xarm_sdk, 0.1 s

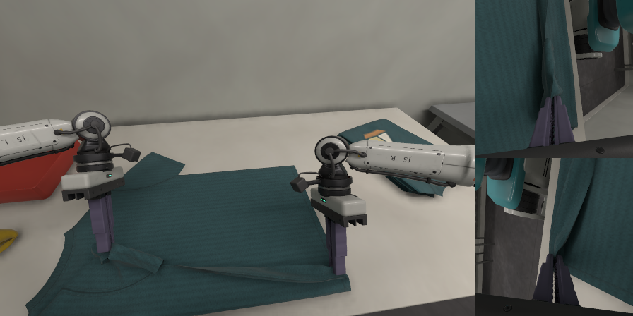R 276 -221 841, -66 -7 -75, 74 9 -67, 4. L 309 291 877, -65 -8 -75, -75 -9 66, 3. Base. Head 0 45. Camera 151 0 1306, 71 0 -71, 0 -100 0
right.set_servo_cartesian([275.5, -221.4, 841.5, -138.3, -0.1, 96.5])
right.set_gripper_position(25)
left.set_servo_cartesian([308.7, 291.5, 877.2, 138.8, 0.0, -83.4])
left.set_gripper_position(20)
base.move(0.0, 0.0, 0.0)
head.move(0.1, 45.1)

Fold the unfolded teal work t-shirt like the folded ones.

right.set_servo_cartesian([278.7, -221.3, 834.6, -134.3, 0.0, 96.7])
right.set_gripper_position(0)
left.set_servo_cartesian([324.8, 293.1, 847.1, 135.8, 0.1, -83.3])
left.set_gripper_position(7)
head.move(0.0, 45.0)
